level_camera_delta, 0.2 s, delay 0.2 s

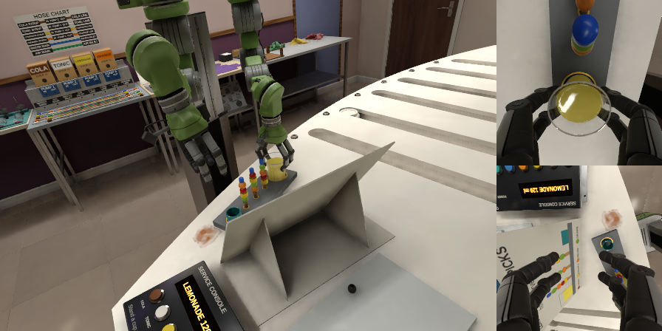R -135 326 535, 22 98 -5, -49 15 86, 60, tips 19 -38 146, 18 38 147, -18 38 147, -18 -38 147. L 24 523 842, 0 100 0, -83 0 55, 57, tips 19 37 147, 18 -36 147, -18 -36 147, -18 36 147. Base. Camera 595, -7 52 85, 99 14 0

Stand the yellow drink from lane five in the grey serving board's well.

R500500500500500500501t500500500i500500500m500500500r500500500 L501497500500500500548t500523499i500476500m500475499r500524500 B500500500
